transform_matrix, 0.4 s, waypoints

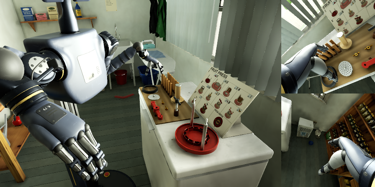R 350 -388 386, 0 0 -100, 100 0 0, 96, tips 15 -12 123, 21 106 124, 4 106 125, -13 107 122, -28 104 102. L 233 550 218, 1 0 -100, -85 -53 -1, 96, tips 15 12 123, 24 -105 124, 6 -106 125, -10 -40 66, -21 -39 60. Base. Camera 579 -576 667, -33 82 -46, 93 35 -5
right matrix: 0.000 1.000 0.000 0.350 1.000 0.000 0.000 -0.388 0.000 0.000 -1.000 0.386; gripper: 0.096; thumb: 0.015 -0.012 0.123; index: 0.021 0.106 0.124; middle: 0.004 0.106 0.125; ring: -0.013 0.107 0.122; little: -0.028 0.104 0.102
left matrix: 0.525 -0.851 0.010 0.233 -0.851 -0.525 0.003 0.550 0.003 -0.010 -1.000 0.218; gripper: 0.096; thumb: 0.015 0.012 0.123; index: 0.024 -0.105 0.124; middle: 0.006 -0.106 0.125; ring: -0.010 -0.040 0.066; little: -0.021 -0.039 0.060
base: 0.000 0.000 0.000

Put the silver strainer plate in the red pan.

right matrix: -0.035 0.999 0.000 0.355 0.999 0.035 0.000 -0.383 0.000 0.000 -1.000 0.382
left matrix: 0.523 -0.852 0.007 0.232 -0.852 -0.523 0.003 0.550 0.001 -0.007 -1.000 0.209; gripper: 0.094; thumb: 0.015 0.006 0.124; index: 0.024 -0.095 0.125; middle: 0.006 -0.099 0.125; ring: -0.010 -0.040 0.067
